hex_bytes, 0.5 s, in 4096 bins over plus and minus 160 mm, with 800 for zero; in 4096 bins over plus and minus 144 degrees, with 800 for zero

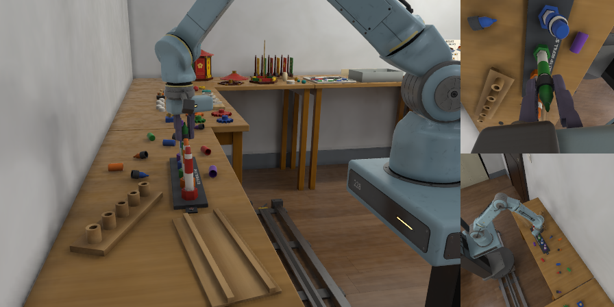R -116 242 903, 0 100 0, 86 0 51, 20. Base. Camera 361, 0 30 95, 100 0 0

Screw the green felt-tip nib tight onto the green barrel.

86783C8107FB7FDB54FFF800800800
